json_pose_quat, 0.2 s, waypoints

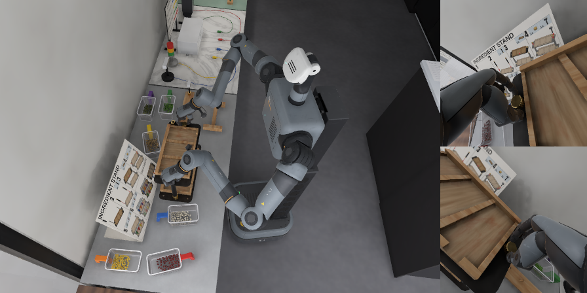R 506 -218 222, 0 -1 -100, 100 -5 0, 8, tips 15 31 123, 25 66 124, 6 44 69, -13 40 61. L 584 117 219, 0 1 -100, -99 -11 0, 20, tips 17 -21 124, 26 -71 125, 6 -44 74, -13 -40 67. Base. Camera 488 742 1462, -10 -54 -84, -99 12 5
{"right": {"position": [0.506, -0.218, 0.222], "rotation": [0.002, 0.726, 0.688, -0.003], "gripper": 0.008, "thumb": [0.015, 0.031, 0.123], "index": [0.025, 0.066, 0.124], "middle": [0.006, 0.044, 0.069], "ring": [-0.013, 0.040, 0.061]}, "left": {"position": [0.584, 0.117, 0.219], "rotation": [0.001, -0.746, 0.666, 0.004], "gripper": 0.020, "thumb": [0.017, -0.021, 0.124], "index": [0.026, -0.071, 0.125], "middle": [0.006, -0.044, 0.074], "ring": [-0.013, -0.040, 0.067]}, "base": [0.000, 0.000, 0.000]}

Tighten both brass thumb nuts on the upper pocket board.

{"right": {"position": [0.507, -0.219, 0.222], "rotation": [0.002, 0.729, 0.684, -0.003], "gripper": 0.000, "thumb": [0.023, 0.068, 0.104], "index": [0.022, 0.029, 0.105], "middle": [0.006, 0.044, 0.067], "ring": [-0.013, 0.040, 0.059]}, "left": {"position": [0.585, 0.117, 0.219]}}
